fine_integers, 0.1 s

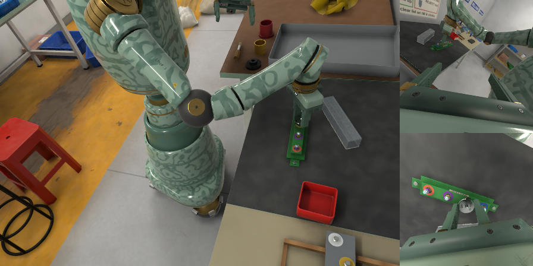R 519 -289 48, 0 0 -100, -34 94 0, 34. L 335 48 199, 7 -96 -28, -94 -15 31, 110. Base. Camera 398 -884 682, -20 64 -74, 98 10 -18
51889,-28933,4824,5427,-30915,-34,3431,33454,4812,19933,16281,-10773,8909,11000,0,0,0

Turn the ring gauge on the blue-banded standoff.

51799,-28980,4775,12741,-28676,-25,2453,33428,4802,19943,16280,-10779,8916,11000,6,-8,0
